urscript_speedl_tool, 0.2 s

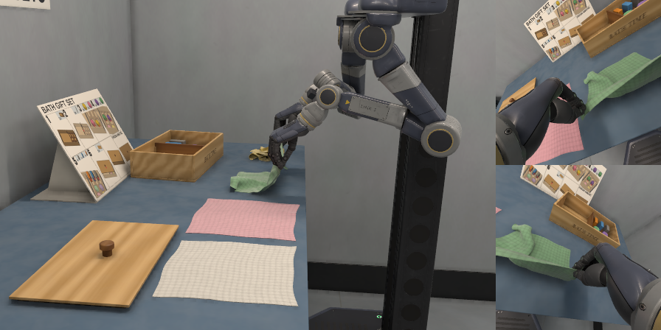R 124 360 1665, -10 99 -9, -95 -7 29, 0, tips 15 49 123, 22 55 127, 2 50 125, -12 47 122, -28 49 109. L 104 372 1438, -5 99 10, 99 6 -10, 0, tips 14 -43 124, 22 -48 125, 6 -50 125, -13 -47 122, -28 -49 109. Base. Camera 475, 0 26 97, 100 -2 0

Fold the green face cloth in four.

speedl(in_tool([-0.016, -0.043, 0.004, 0.10, 0.04, 0.02]), a=5) # right
rq_move(255) # right
set_thumb([0.000, 0.000, 0.000]) # right
set_index([0.000, 0.000, 0.000]) # right
set_middle([0.000, 0.000, 0.000]) # right
set_ring([0.000, 0.000, 0.000]) # right
set_little([0.000, 0.000, 0.000]) # right
speedl(in_tool([0.002, 0.043, 0.009, -0.11, 0.00, -0.01]), a=5) # left
rq_move(255) # left
set_thumb([0.000, 0.000, 0.000]) # left
set_index([0.000, 0.000, 0.000]) # left
set_middle([0.000, 0.000, 0.000]) # left
set_ring([0.000, 0.000, 0.000]) # left
set_little([0.000, 0.000, 0.000]) # left
set_base([0.000, 0.000, 0.00])
